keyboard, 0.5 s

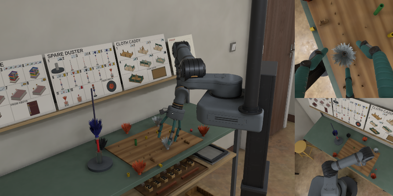R 84 818 1498, -30 94 -18, -86 -18 48, 99. Base. Camera 888, -1 35 94, 100 4 0

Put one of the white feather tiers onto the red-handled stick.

> a1 f4 x40
